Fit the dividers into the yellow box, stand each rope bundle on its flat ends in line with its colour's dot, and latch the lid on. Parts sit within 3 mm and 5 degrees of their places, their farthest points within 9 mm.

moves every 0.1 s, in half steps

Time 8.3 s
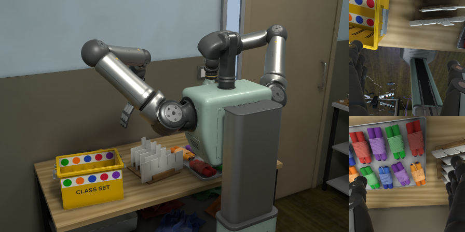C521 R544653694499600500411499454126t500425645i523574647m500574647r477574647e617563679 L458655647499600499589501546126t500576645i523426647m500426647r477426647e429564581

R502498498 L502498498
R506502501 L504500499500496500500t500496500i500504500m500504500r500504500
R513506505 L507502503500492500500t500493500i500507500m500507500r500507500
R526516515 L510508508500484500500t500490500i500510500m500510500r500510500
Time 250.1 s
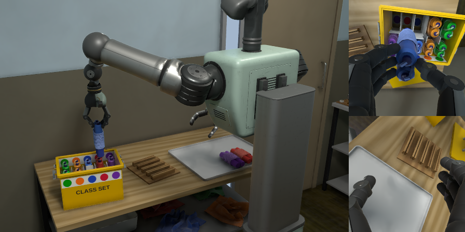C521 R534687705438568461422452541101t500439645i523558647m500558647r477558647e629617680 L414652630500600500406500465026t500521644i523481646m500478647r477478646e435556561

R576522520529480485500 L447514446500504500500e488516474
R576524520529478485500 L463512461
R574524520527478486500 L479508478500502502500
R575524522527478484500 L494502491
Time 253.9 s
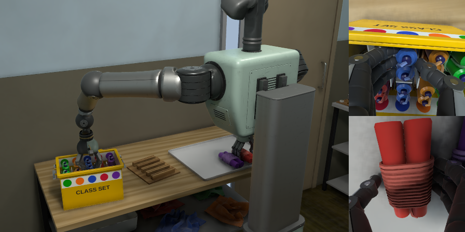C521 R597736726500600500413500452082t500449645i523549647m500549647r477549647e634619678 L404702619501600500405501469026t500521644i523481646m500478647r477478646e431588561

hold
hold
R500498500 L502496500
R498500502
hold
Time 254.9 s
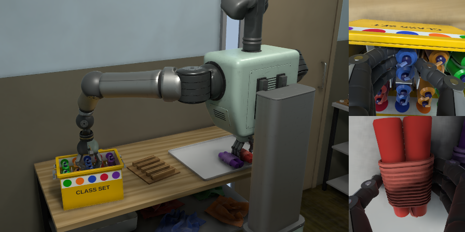C521 R597736726500600500413500452076t500453645i523546647m500547647r477547647e633619678 L404703619500600500405500469026t500521644i523481646m500478647r477478646e431589562

Ri500495500m500495500r500495500 L502512500
Ri500495500m500495500r500495500 L502510498
Ri500495500m500495500r500495500 L503506497
Rt500498500i500495500m500495500r500495500 L501502496t500474488
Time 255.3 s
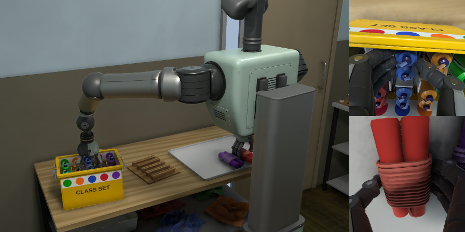C521 R597736726500600500413500452071t500453645i523542647m500542647r477542647e633619678 L404704619500600500405500469026t500521644i523481646m500478647r477478646e432590563

Rt500504500i500498500m500498500r500498500
Rt500517498i500493499m500493499r500493499
Rt500530495i500488498m500488498r500488498
R500496498t500532493i500485498m500485498r500485498 Lt500480492i500511496m500514495r500511497
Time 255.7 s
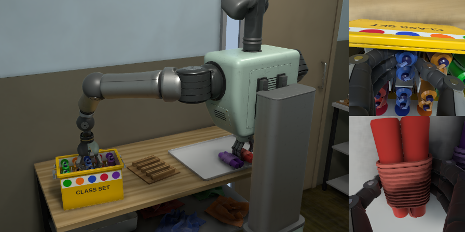C521 R597736726500600500413500452067t500456645i523541646m500541647r477541647e633619678 L404704619500600500405500469026t500521644i523481646m500478647r477478646e432590563

R500490498t500533492i500481497m500482497r500482497 Lt500493498i500504499m500505499r500504499
R500478498t500532493m500481497r500481497 Lt500501500i500499500m500499500r500499500
R497458495500498502500t500531493
R492442492499496506500 Li500499500m500499500r500499500
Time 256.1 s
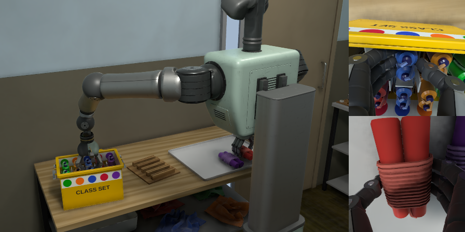C521 R596730726499600500413499451066t500457644i523541646m500541647r477541647e636617679 L404704619500600500405500469030t500523645i523480646m500476647r477476646e432590563

R476432485497490513500 L501500496t500501500i500499500m500499500r500499500
R460430478496484519500 L501494496i500498500m500498500r500498500
R444438472497480523500 L501482496t500501500
R434446464496476528500 L502468498m500499500r500499500
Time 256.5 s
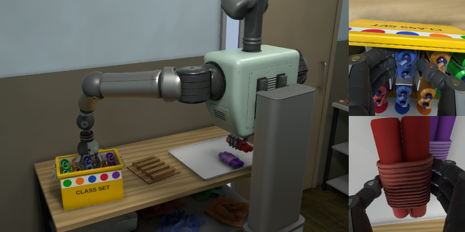C521 R586716721485599497421486440066t500457644i523541646m500541647r477541647e644610678 L404702619500600499405500469032t500524645i523478646m500474647r477475646e431589563

R428452461497476531500 L502452498m500501500r500501500
R428456461499476531500 L502438498t500501500i500498500
R428460461499478531500 L506428501t500502500r500501500
R426462461501478531500 L511420504
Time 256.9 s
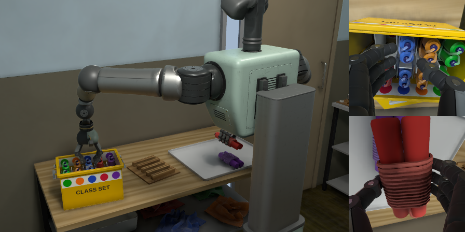C521 R569707713463593491438469428066t500457644i523541646m500541647r477541647e649609677 L405688619500600500405500469032t500525645i523476646m500475647r477476646e430583559

R423462460503478532500 L518416508i500499500
R423462460503478532500 L525418513500502498500e502456502
R423464460503480532500 L537424520e507456513
R424464462505480532500e494506501 L545430527500502500500e506466517
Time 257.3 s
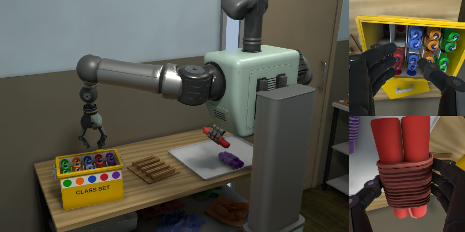C521 R552699704444582487459459418066t500457644i523541646m500541647r477541646e650610675 L411672623500600500405500470033t500526645i523476646m500475647r477476646e430573557

R423466460508480533500 L552434531e509472521
R423464460508482533500 L555438535500502500500e512468528
R425468458508482533500 L559446536e516462535
R424466462509484533500 L561448535500502498500e519462539
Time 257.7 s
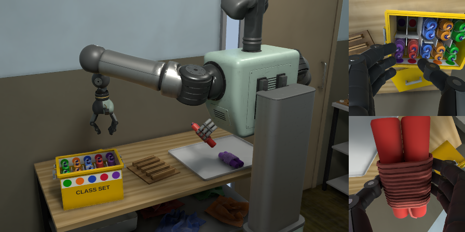C521 R534691696428567482482457411066t500457644i523541646m500541647r477541646e649612675 L423659632500600500404500471033t500526645i523476646m500475647r477476646e432565561

R423468460511486532500 L564452537e521466540
R423468460512486534500 L564458539500502500500e526462543
R421468458512486534500 L567456542500502500500e529464547
R421470458514488534500 L567460540500502498500e529472547
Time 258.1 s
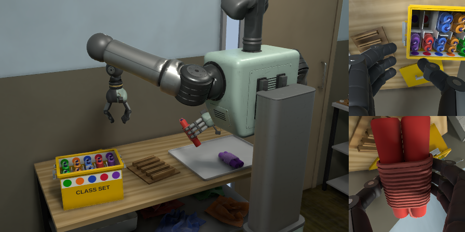C521 R519685688417552479500463407066t500457644i523541646m500541647r477541646e644618675 L435650640500600500404500472033t500526645i523476646m500475647r477476646e437557569

R421470458514490534500 L569464542500502498500e533468546
R421468458514490534500 L569466542e538466549
R421470458514492536500 L571468541500502500500
R419472459516494535500 L571472543
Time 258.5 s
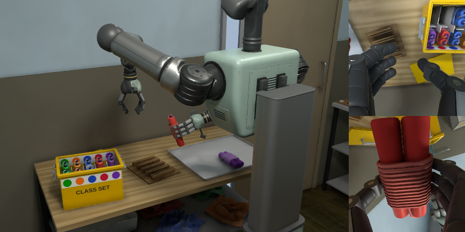C521 R499678679407529477517477404066t500457644i523541646m500541647r477541646e636627673 L452642651500600500404500474033t500526645i523476646m500475647r477476646e445550578

R421470460516494533500 L571474543500502500500e543484552
R419470461516496533500 L571478543e550474550
R421474460516498533500 L569484542500502500500e550482550
R430478463515498529500 L564492537e541500546
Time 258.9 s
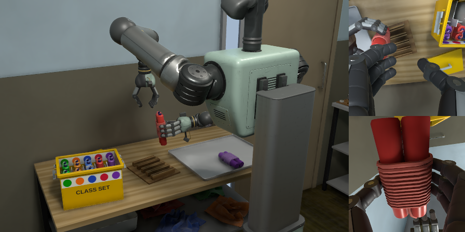C521 R481672671403508476523494403066t500457644i523541646m500541647r477541646e623636670 L467638661500600499403499475033t500526645i523476646m500475647r477476646e454546589

R446482471511498522500 L547496526502502498500e528506535
R465488481507500515500 L530500516
R485494489 L513500505
hold
